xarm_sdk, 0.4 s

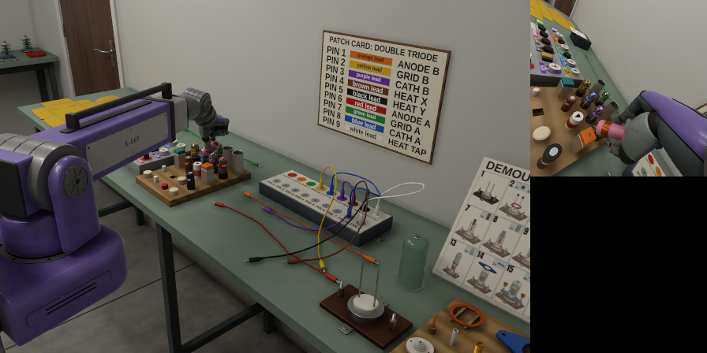R 687 222 160, 16 7 -98, 89 42 18, 6, tips 16 28 121, 16 65 123, 7 33 70, -8 28 65, -17 31 57. Base. Camera -275 -760 708, 70 57 -43, 63 -78 1
arm.set_servo_cartesian([687.4, 222.5, 159.8, 169.7, 0.4, 114.9])
arm.set_gripper_position(51)
arm.move_thumb(15.6, 28.3, 121.2)
arm.move_index(15.7, 65.1, 122.6)
arm.move_middle(6.9, 32.7, 69.9)
arm.move_ring(-7.9, 28.4, 64.7)
arm.move_little(-17.0, 31.1, 56.7)
base.move(0.0, 0.0, 0.0)

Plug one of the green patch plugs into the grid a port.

arm.set_servo_cartesian([679.1, 273.3, 167.8, 169.3, 25.2, 130.9])
arm.set_gripper_position(0)
arm.move_thumb(16.3, 37.9, 118.4)
arm.move_index(17.2, 55.0, 120.5)
arm.move_middle(6.9, 32.8, 69.7)
arm.move_ring(-8.1, 28.4, 63.3)
arm.move_little(-16.6, 31.1, 57.4)
base.move(-0.1, -0.1, 0.0)
